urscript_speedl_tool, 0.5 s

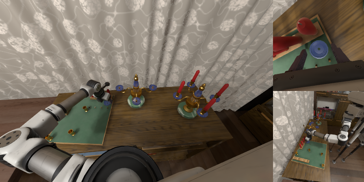R -236 626 480, 8 97 24, 96 0 -30, 71. Base. Camera 1444, 0 73 69, 100 0 0

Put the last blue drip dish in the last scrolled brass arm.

speedl(in_tool([-0.005, 0.000, 0.025, 0.01, 0.01, 0.00]), a=5)
rq_move(103)
set_base([0.000, 0.000, 0.000])
